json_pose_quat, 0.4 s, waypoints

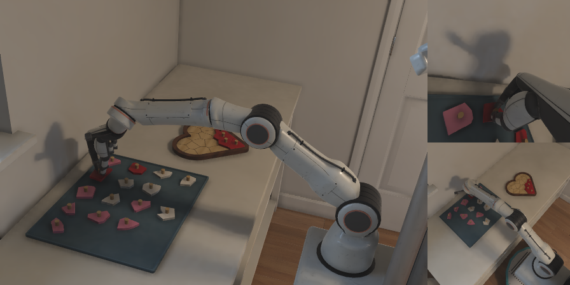R 894 -42 831, 0 1 -100, 84 -55 -1, 0, tips 21 51 177, 22 82 179, 9 62 97, -14 57 87, -30 57 78. Base. Camera 157 1191 1775, 24 -83 -50, -95 -31 7
{"arm": {"position": [0.894, -0.042, 0.831], "rotation": [0.003, -0.879, -0.476, -0.001], "gripper": 0.000, "thumb": [0.021, 0.051, 0.177], "index": [0.022, 0.082, 0.179], "middle": [0.009, 0.062, 0.097], "ring": [-0.014, 0.057, 0.087], "little": [-0.030, 0.057, 0.078]}, "base": [0.000, 0.000, 0.000]}

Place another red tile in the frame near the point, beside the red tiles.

{"arm": {"position": [0.894, -0.042, 0.861], "rotation": [0.000, -0.879, -0.477, -0.005], "thumb": [0.022, 0.059, 0.174], "index": [0.023, 0.075, 0.176], "middle": [0.009, 0.063, 0.092], "ring": [-0.014, 0.059, 0.082], "little": [-0.031, 0.059, 0.074]}}
